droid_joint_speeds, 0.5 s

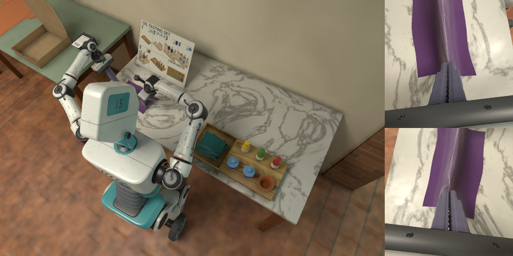R joints 108 -4 -100 78 -68 53 -6, 437 219 90, 6 51 -86, 99 -11 1, 3. L joints 93 67 -79 67 -72 106 -92, 467 450 89, -5 -37 -93, -99 12 0, 2. Torso joints 225. Base. Camera -157 -509 1246, 40 28 -87, 47 -88 -6

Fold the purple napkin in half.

[0.42, 0.26, 0.02, 0.51, 0.04, 0.12, 0.68, 0.96, 0.17, -0.26, 0.09, 0.11, 0.03, 0.22, 0.09, 1.00, 0.000, 0.000, 0.000, 0.000]
